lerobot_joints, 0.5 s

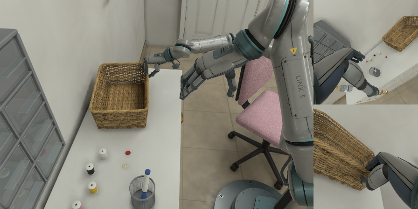R joints 101 16 77 59 63 42 -154, 772 10 909, 32 12 -94, 88 33 35, 7, tips 15 33 122, 21 54 121, 4 56 123, -12 61 119, -27 69 108. L joints 165 67 74 91 -20 -156 104, 386 380 1223, 0 0 -100, -93 -36 0, 93, tips 15 10 122, 21 -103 119, 4 -105 123, -13 -106 119, -28 -102 98. Torso joints 656. Camera 290 828 1586, 34 -65 -68, -89 -46 0
{"right_j1.pos": 101.4, "right_j2.pos": 16.4, "right_j3.pos": 77.4, "right_j4.pos": 59.3, "right_j5.pos": 62.6, "right_j6.pos": 42.2, "right_j7.pos": -153.7, "right_grip.pos": 8, "right_thumb_x.pos": 14.9, "right_thumb_y.pos": 32.7, "right_thumb_z.pos": 121.7, "right_index_x.pos": 21.3, "right_index_y.pos": 53.8, "right_index_z.pos": 120.7, "right_middle_x.pos": 4.1, "right_middle_y.pos": 56.0, "right_middle_z.pos": 122.9, "right_ring_x.pos": -12.5, "right_ring_y.pos": 61.0, "right_ring_z.pos": 119.2, "right_little_x.pos": -27.5, "right_little_y.pos": 68.5, "right_little_z.pos": 107.7, "left_j1.pos": 164.8, "left_j2.pos": 66.9, "left_j3.pos": 74.5, "left_j4.pos": 91.2, "left_j5.pos": -20.1, "left_j6.pos": -155.6, "left_j7.pos": 104.0, "left_grip.pos": 100, "left_thumb_x.pos": 15.0, "left_thumb_y.pos": 9.7, "left_thumb_z.pos": 122.0, "left_index_x.pos": 21.3, "left_index_y.pos": -103.4, "left_index_z.pos": 119.1, "left_middle_x.pos": 4.0, "left_middle_y.pos": -104.9, "left_middle_z.pos": 122.9, "left_ring_x.pos": -12.6, "left_ring_y.pos": -105.6, "left_ring_z.pos": 119.4, "left_little_x.pos": -28.3, "left_little_y.pos": -101.5, "left_little_z.pos": 98.4, "t1.pos": 655.9}

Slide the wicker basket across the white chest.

{"right_j1.pos": 103.9, "right_j2.pos": 18.9, "right_j3.pos": 75.4, "right_j4.pos": 66.0, "right_j5.pos": 56.5, "right_j6.pos": 44.5, "right_j7.pos": -144.7, "right_grip.pos": 0, "right_thumb_x.pos": 16.7, "right_thumb_y.pos": 50.4, "right_thumb_z.pos": 115.4, "right_index_x.pos": 20.0, "right_index_y.pos": 46.6, "right_index_z.pos": 117.7, "right_middle_x.pos": 4.8, "right_middle_y.pos": 48.8, "right_middle_z.pos": 120.2, "right_ring_x.pos": -12.5, "right_ring_y.pos": 58.6, "right_ring_z.pos": 119.2, "right_little_x.pos": -27.4, "right_little_y.pos": 66.7, "right_little_z.pos": 107.7, "left_j1.pos": 165.0, "left_j2.pos": 66.9, "left_j3.pos": 74.4, "left_j4.pos": 91.3, "left_j5.pos": -19.9, "left_j6.pos": -155.7, "left_j7.pos": 104.2, "left_grip.pos": 100, "left_thumb_x.pos": 15.0, "left_thumb_y.pos": 9.7, "left_thumb_z.pos": 122.0, "left_index_x.pos": 21.3, "left_index_y.pos": -103.4, "left_index_z.pos": 119.1, "left_middle_x.pos": 4.0, "left_middle_y.pos": -104.9, "left_middle_z.pos": 122.9, "left_ring_x.pos": -12.6, "left_ring_y.pos": -105.6, "left_ring_z.pos": 119.4, "left_little_x.pos": -28.3, "left_little_y.pos": -101.5, "left_little_z.pos": 98.4, "t1.pos": 656.0}
